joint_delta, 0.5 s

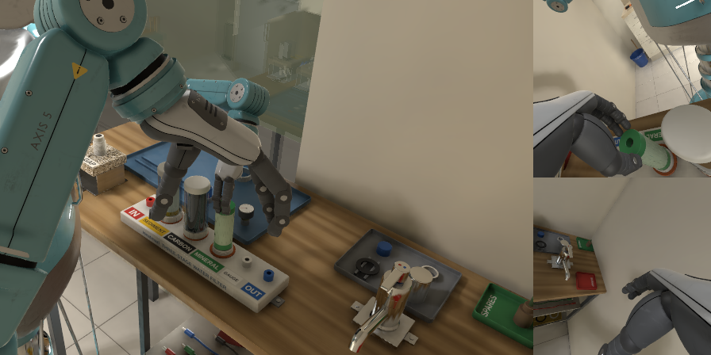R joints 101 57 -43 113 82 -115 47, 418 -302 466, 0 0 -100, 100 -1 0, 96, tips 15 -12 123, 21 106 124, 4 106 125. L joints 59 41 -50 101 95 -84 -51, 428 143 164, 0 -1 -100, 18 98 -1, 38, tips 14 -18 125, 24 -71 126, 6 -71 126. Torso joints 373. Base. Camera 425 -706 771, 8 84 -53, 99 -3 10

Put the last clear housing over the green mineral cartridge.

L491624573552520522621537t501517500i500479500m500479500 B500500500
